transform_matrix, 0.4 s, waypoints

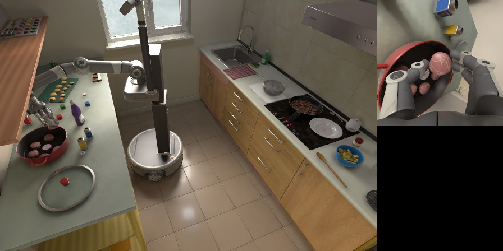R 558 512 143, -55 48 -69, -44 53 72, 51, tips 0 -37 176, 30 30 177, 0 37 178, -30 109 169. Base. Camera -294 1589 1122, -3 -73 -68, -100 4 0
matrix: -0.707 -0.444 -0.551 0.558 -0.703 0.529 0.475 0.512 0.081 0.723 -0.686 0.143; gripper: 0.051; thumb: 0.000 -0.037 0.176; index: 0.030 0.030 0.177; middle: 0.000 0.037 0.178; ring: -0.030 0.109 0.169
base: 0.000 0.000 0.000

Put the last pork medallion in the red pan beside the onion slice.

matrix: -0.695 -0.500 -0.516 0.556 -0.706 0.611 0.359 0.525 0.136 0.613 -0.778 0.135; gripper: 0.037; thumb: 0.000 -0.033 0.175; index: 0.030 0.031 0.178; middle: 0.000 0.031 0.177; ring: -0.030 0.111 0.168
